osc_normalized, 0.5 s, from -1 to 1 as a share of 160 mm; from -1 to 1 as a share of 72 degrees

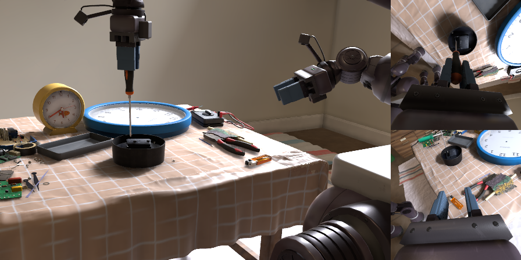R 573 -113 616, 41 81 -42, 89 -45 0, 36. L 694 231 680, -1 0 -100, 78 -63 -1, 19. Camera -236 610 812, 83 -50 -27, -50 -86 4

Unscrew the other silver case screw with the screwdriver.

[0.000, 0.000, 0.000, 0.000, 0.000, 0.000, 0.23, -0.034, 0.095, 0.001, -0.007, 0.001, -0.798, 1.00]
